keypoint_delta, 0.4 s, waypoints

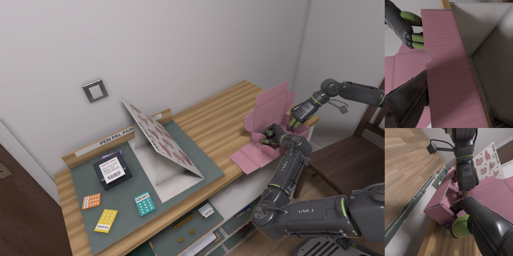R 400 754 807, -16 96 23, -88 -3 -48, 10, tips 13 36 125, 23 61 124, 7 62 124, -10 43 54, -22 42 51. L 235 755 745, -71 58 41, -45 7 -89, 0, tips 16 -41 124, 24 -54 125, 7 -53 125, -10 -43 56, -22 -41 51. Base. Camera 785, -8 66 75, 99 12 0

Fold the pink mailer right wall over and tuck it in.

R500513501495501491513502500t501509497i500500500m500500500r500500503l500500500 L500502501499502495503502503t504476489i498510496m498508496r500500500l500500500 B500500500
